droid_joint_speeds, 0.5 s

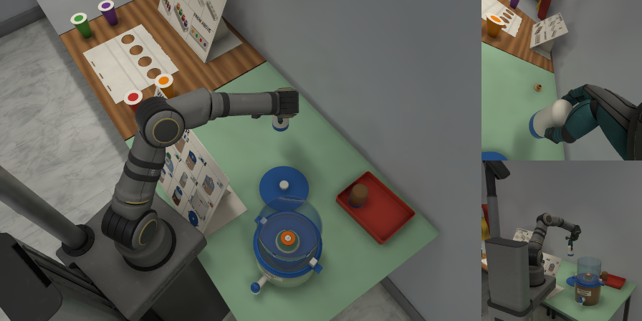R joints -13 38 -37 85 66 55 -87, 585 -37 253, 1 0 -100, 81 59 1, 43, tips 13 12 104, 19 68 105, 3 67 105. Torso joints 592. Base. Camera 26 -453 1199, 33 37 -87, 65 -75 -7

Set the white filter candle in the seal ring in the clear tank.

[0.20, -0.44, -0.18, 0.03, -0.35, 0.60, -0.18, 0.66, 0.000, 0.000, 0.000, 0.000, 0.000, 0.000, 0.000, 0.000, 0.000, -0.001, 0.000, 0.000, 0.000]
